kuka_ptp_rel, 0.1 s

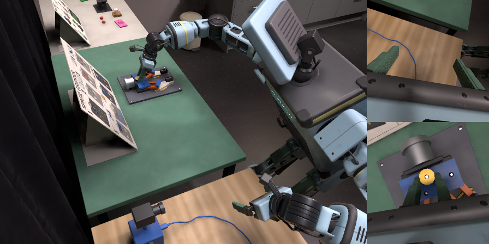R joints 138 61 -115 72 -83 59 10, 648 -512 62, 43 0 -90, 0 -100 0, 27. L joints 66 88 -21 121 126 -70 136, 414 307 160, 18 -68 -71, -97 -26 0, 110. Torso joints 356. Base. Camera 740 711 938, -18 -69 -70, -97 24 1

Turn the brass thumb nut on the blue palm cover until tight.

R: PTP_REL {A1 -0.01, A2 -0.03, A3 0.02, A4 -0.02, A5 0.02, A6 0.02, A7 -0.07}
R: GRIP(42.4)
